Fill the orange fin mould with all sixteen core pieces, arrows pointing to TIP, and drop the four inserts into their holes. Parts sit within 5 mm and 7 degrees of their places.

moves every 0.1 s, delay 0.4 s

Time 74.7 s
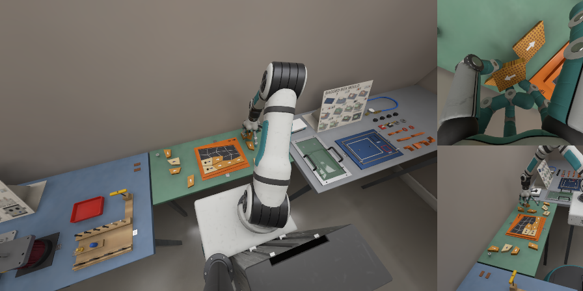C556 R544700402500600501402500519040t500465647i611464630m514520646r485520646l520507593e538558338

R459501456499535501500
R465503462499531501500
R472505469499525501500
R481506480500517501500
R489506488500510501500
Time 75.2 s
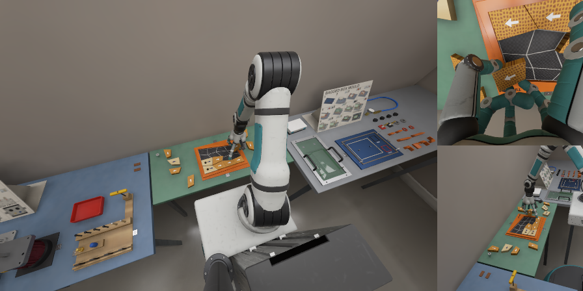C556 R521701378500600501436499577040t500465647i611464630m514520646r485520646l520507593e526549328

R496504494499505500500
hold
R501499500500500501500
R501499500
hold
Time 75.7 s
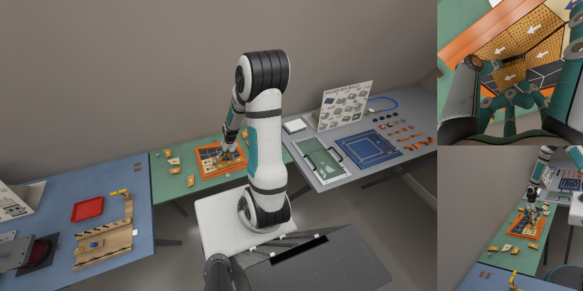C556 R511704368500600501460499592040t500465647i611464630m514520646r485520646l520507593e520548326

hold
hold
hold
R502499500
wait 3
R500503499500500499500
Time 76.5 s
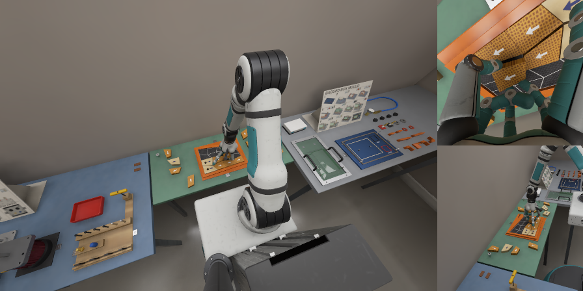C556 R511704368499600500461499592040t500465647i611464630m514520646r485520646l520507593e520548327

R500506500501500498500
R500507500
R501506499
R500504498
R499501498499500499500
